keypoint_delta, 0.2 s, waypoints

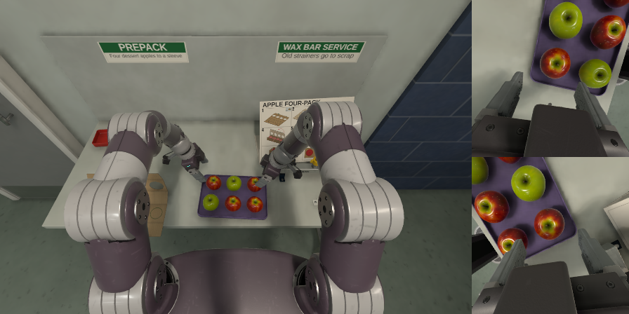R 108 740 458, -32 94 10, 34 1 94, 82. L -134 736 482, 34 94 1, 1 1 -100, 82. Base. Head 0 53. Camera 859, 0 80 60, 100 0 0

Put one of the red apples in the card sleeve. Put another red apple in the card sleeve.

R493526498501501501501500501 L510525491503499500503499500 B500500500 E500499
